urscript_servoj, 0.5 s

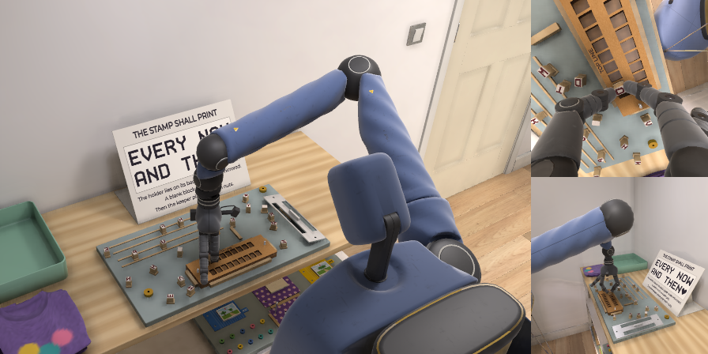R joints 114 18 -110 114 -69 17 32, 641 29 73, -3 0 -100, -89 45 2, 65, tips 0 -16 177, 15 15 178, -15 126 155. Torso joints 551. Base. Camera -498 650 1310, 66 -46 -60, -54 -84 6
servoj([1.9876, 0.3149, -1.9265, 1.9913, -1.2056, 0.2930, 0.5538])
rq_move(147)
set_thumb([0.000, -0.016, 0.177])
set_index([0.015, 0.015, 0.178])
set_middle([-0.015, 0.126, 0.155])
set_torso([0.551])
set_base([0.000, 0.000, 0.0000])

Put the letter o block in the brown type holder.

servoj([1.9776, 0.3132, -1.9303, 1.9902, -1.2024, 0.2818, 0.5539])
rq_move(172)
set_thumb([0.000, -0.011, 0.175])
set_index([0.015, 0.006, 0.175])
set_middle([-0.015, 0.126, 0.156])
set_base([0.000, 0.000, -0.0001])
